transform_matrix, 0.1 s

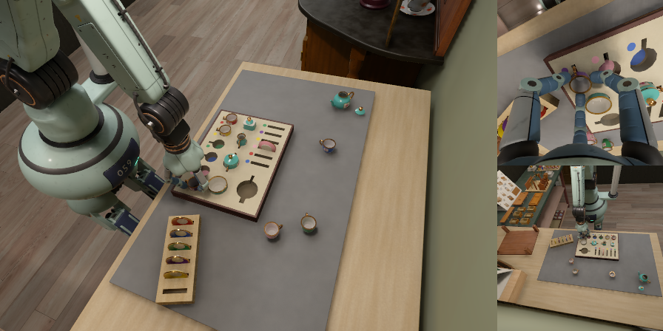R 322 -20 54, -1 0 -100, 78 63 -1, 35, tips 0 -25 146, 23 13 146, -22 13 146. Base. Camera 660 -344 682, -28 53 -80, 93 36 -8
matrix: -0.630 0.777 -0.010 0.322 0.777 0.630 0.000 -0.020 0.007 -0.008 -1.000 0.054; gripper: 0.035; thumb: 0.000 -0.025 0.146; index: 0.023 0.013 0.146; middle: -0.022 0.013 0.146
base: 0.000 0.000 0.000

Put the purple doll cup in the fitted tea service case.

gripper: 0.040; thumb: 0.000 -0.028 0.146; index: 0.024 0.014 0.146; middle: -0.024 0.014 0.146
